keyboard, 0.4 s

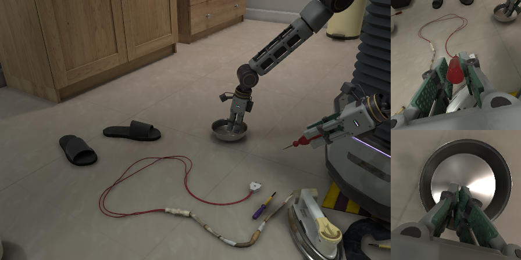R 141 709 1284, -19 98 6, 33 1 94, 5. L 299 467 797, -66 64 39, 51 0 86, 23. Camera 756, -1 49 87, 100 2 0

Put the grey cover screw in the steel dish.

R> f8 w1 x4 L> x23
